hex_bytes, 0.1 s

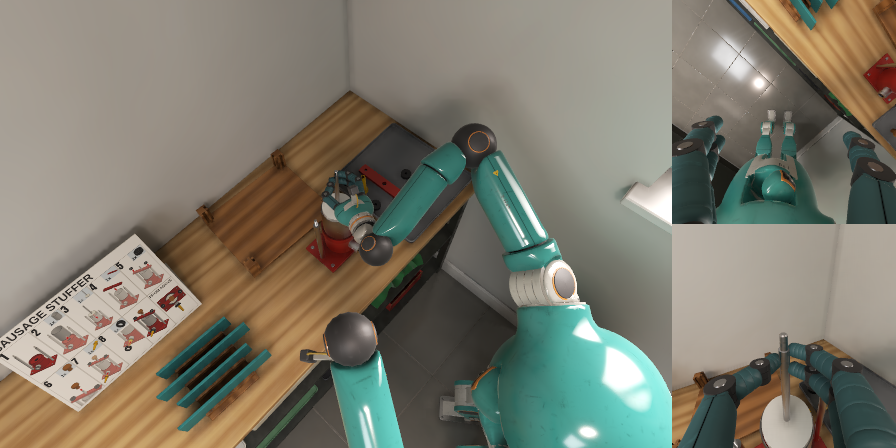R -50 929 607, -36 23 90, 93 1 37, 5, tips 0 -11 144, 12 12 146, -12 11 146. L -15 850 147, 0 100 0, 7 0 100, 126, tips 0 75 145, 12 -74 147, -12 -74 147. Base. Camera 2076, -5 88 46, 100 6 0

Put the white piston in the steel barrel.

7B97FD815800800800FFF800800800800800800800800800800800800800800800000800800800800800800800800800800800800
